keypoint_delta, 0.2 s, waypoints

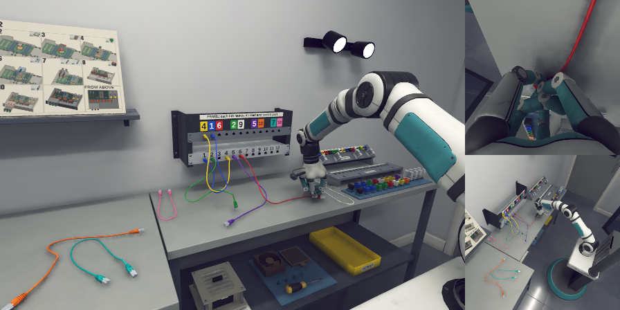R 348 428 912, 21 98 -5, 45 -5 89, 6, tips 0 -3 138, -15 4 114, 6 11 138, -7 16 140, 21 7 89. Base. Camera 1308, 0 27 96, 100 -2 0

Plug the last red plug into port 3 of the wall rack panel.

R497490501502499505497500495t500517485i496501492m495490492r503486493l499500505 B501500500
